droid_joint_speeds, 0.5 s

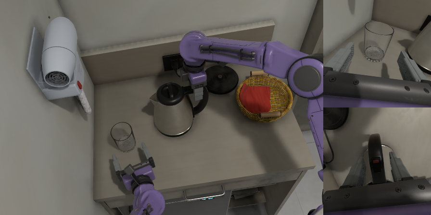R joints 137 29 15 70 -9 -86 -24, 591 -381 165, 0 0 -100, -78 62 0, 52. L joints 102 3 46 84 -21 50 124, 661 -93 77, 85 -49 -21, -50 -87 0, 94. Torso joints 630. Camera 204 147 1023, 42 -39 -82, -78 -61 -11

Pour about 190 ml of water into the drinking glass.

[0.17, -0.07, -0.03, 0.01, 0.01, -0.21, 0.00, 0.45, 0.00, 0.00, 0.00, 0.00, 0.00, 0.00, 0.00, 0.00, 0.000]
